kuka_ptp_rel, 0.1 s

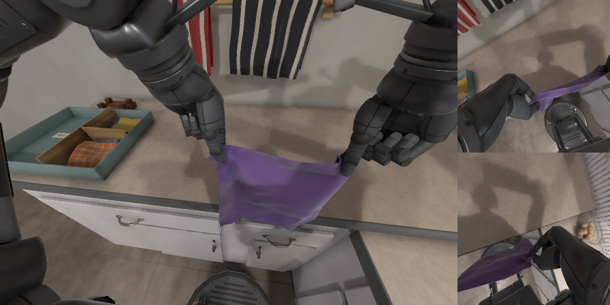R joints 142 42 -94 117 130 -107 128, 271 -139 251, -29 33 -90, 54 -71 -44, 0, tips 5 46 121, 17 50 124, 7 45 63, -10 43 56, -22 42 51. L joints 126 36 -72 122 115 -95 100, 267 52 252, -30 -24 -92, -95 -2 31, 0, tips 16 -41 123, 17 -54 124, 6 -45 63, -10 -43 56, -22 -42 51. Torso joints 301. Base. Head 8 42. Camera 91 11 430, 71 10 -69, 14 -99 -1

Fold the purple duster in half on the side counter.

; hold
